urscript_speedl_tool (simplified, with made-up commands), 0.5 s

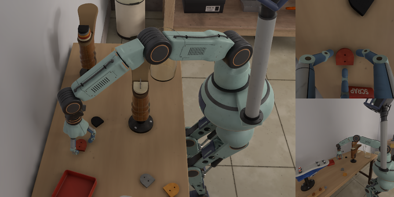R -261 1123 779, 0 100 0, 76 0 -65, 65, tips 0 -41 146, 35 20 147, -35 20 147. Base. Camera 1144, 1 74 67, 100 -1 0

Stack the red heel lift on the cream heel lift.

speedl(in_tool([0.000, 0.000, 0.001, 0.00, 0.00, 0.00]), a=5)
rq_move(187)
set_thumb([0.000, 0.028, 0.000])
set_index([-0.023, -0.014, 0.000])
set_middle([0.020, -0.011, 0.000])
set_base([0.000, 0.000, 0.000])
